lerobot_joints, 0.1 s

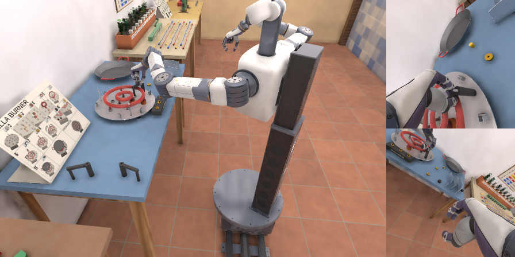R joints 94 99 -76 121 97 -69 3, 420 -410 219, 0 0 -100, 94 34 0, 34, tips 15 22 124, 24 71 125, 6 71 125, -10 40 66, -22 40 60. L joints 79 9 -73 52 36 -76 37, 763 101 99, 1 30 -95, -100 3 0, 6, tips 16 -35 124, 24 -57 125, 7 -57 125, -10 -43 56, -22 -42 51. Torso joints 621. Base. Camera -276 1015 819, 45 -64 -63, -82 -57 -1
{"right_j1.pos": 94.0, "right_j2.pos": 98.8, "right_j3.pos": -75.9, "right_j4.pos": 121.0, "right_j5.pos": 97.0, "right_j6.pos": -68.6, "right_j7.pos": 3.3, "right_grip.pos": 36, "right_thumb_x.pos": 15.0, "right_thumb_y.pos": 21.8, "right_thumb_z.pos": 124.0, "right_index_x.pos": 23.8, "right_index_y.pos": 71.2, "right_index_z.pos": 125.3, "right_middle_x.pos": 6.1, "right_middle_y.pos": 71.3, "right_middle_z.pos": 125.4, "right_ring_x.pos": -9.7, "right_ring_y.pos": 40.4, "right_ring_z.pos": 65.6, "right_little_x.pos": -21.6, "right_little_y.pos": 39.5, "right_little_z.pos": 59.7, "left_j1.pos": 79.4, "left_j2.pos": 8.6, "left_j3.pos": -73.2, "left_j4.pos": 52.5, "left_j5.pos": 36.2, "left_j6.pos": -76.2, "left_j7.pos": 36.6, "left_grip.pos": 7, "left_thumb_x.pos": 15.7, "left_thumb_y.pos": -35.2, "left_thumb_z.pos": 124.0, "left_index_x.pos": 24.4, "left_index_y.pos": -56.7, "left_index_z.pos": 125.2, "left_middle_x.pos": 7.0, "left_middle_y.pos": -56.8, "left_middle_z.pos": 125.0, "left_ring_x.pos": -10.3, "left_ring_y.pos": -42.9, "left_ring_z.pos": 56.0, "left_little_x.pos": -22.1, "left_little_y.pos": -42.0, "left_little_z.pos": 50.7, "t1.pos": 621.1, "forward.pos": 0.0, "left.pos": 0.0, "turn_left.pos": 0.0}

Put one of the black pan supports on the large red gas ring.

{"right_j1.pos": 94.0, "right_j2.pos": 98.8, "right_j3.pos": -75.9, "right_j4.pos": 121.0, "right_j5.pos": 97.0, "right_j6.pos": -68.7, "right_j7.pos": 3.3, "right_grip.pos": 36, "right_thumb_x.pos": 14.9, "right_thumb_y.pos": 22.0, "right_thumb_z.pos": 124.5, "right_index_x.pos": 23.6, "right_index_y.pos": 71.8, "right_index_z.pos": 125.5, "right_middle_x.pos": 6.1, "right_middle_y.pos": 72.1, "right_middle_z.pos": 125.4, "right_ring_x.pos": -9.7, "right_ring_y.pos": 40.4, "right_ring_z.pos": 65.7, "right_little_x.pos": -21.6, "right_little_y.pos": 39.6, "right_little_z.pos": 59.5, "left_j1.pos": 79.4, "left_j2.pos": 8.6, "left_j3.pos": -73.2, "left_j4.pos": 52.4, "left_j5.pos": 36.2, "left_j6.pos": -76.1, "left_j7.pos": 36.6, "left_grip.pos": 0, "left_thumb_x.pos": 16.7, "left_thumb_y.pos": -41.2, "left_thumb_z.pos": 122.0, "left_index_x.pos": 23.4, "left_index_y.pos": -53.7, "left_index_z.pos": 124.3, "left_middle_x.pos": 6.0, "left_middle_y.pos": -53.8, "left_middle_z.pos": 124.0, "left_ring_x.pos": -10.7, "left_ring_y.pos": -42.4, "left_ring_z.pos": 55.8, "left_little_x.pos": -21.7, "left_little_y.pos": -42.1, "left_little_z.pos": 50.6, "t1.pos": 621.1, "forward.pos": 0.0, "left.pos": 0.0, "turn_left.pos": 0.0}
